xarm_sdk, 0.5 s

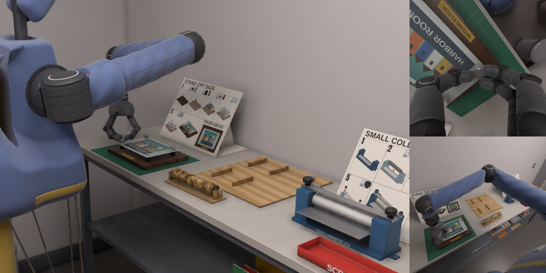R 607 299 61, 0 0 -100, -64 77 0, 12, tips 0 -18 158, 15 19 160, -15 15 161. Camera -678 -1639 766, 64 71 -29, 74 -67 1
arm.set_servo_cartesian([606.7, 298.9, 60.8, -179.9, 0.0, -140.0])
arm.set_gripper_position(70)
arm.move_thumb(0.0, -18.3, 158.4)
arm.move_index(15.2, 18.8, 159.9)
arm.move_middle(-15.2, 14.5, 160.9)

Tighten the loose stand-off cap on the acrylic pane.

arm.set_servo_cartesian([604.0, 298.3, 60.1, -179.9, -0.1, -192.2])
arm.set_gripper_position(0)
arm.move_thumb(0.0, -12.7, 155.8)
arm.move_index(15.2, 13.7, 156.9)
arm.move_middle(-15.2, 8.7, 157.8)
